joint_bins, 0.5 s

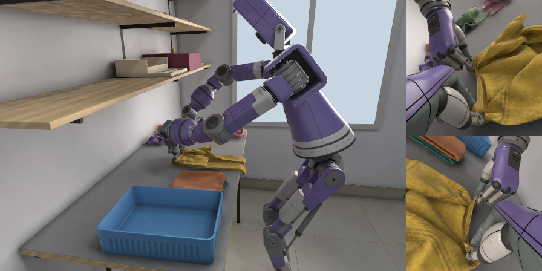R joints 111 24 -143 61 4 30 77, 572 -136 27, 5 0 -100, 27 96 1, 0, tips 13 39 125, 17 52 126, 6 45 63, -10 43 56. L joints 74 10 -55 52 74 -58 -58, 576 -15 28, 5 0 -100, -20 98 -1, 0, tips 16 -37 126, 17 -53 126, 6 -45 62, -10 -43 55. Torso joints 453. Base. Camera 160 1167 569, 21 -93 -32, -98 -21 -3

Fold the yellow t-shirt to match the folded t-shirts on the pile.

119 130 146 116 107 130 132 0 126 111 134 125 146 135 128 127 134 128 127 133 131 124 129 119 127 133 116 0 128 128 128 128 128 128 128 128 128 128 128 128 128 128 128 128
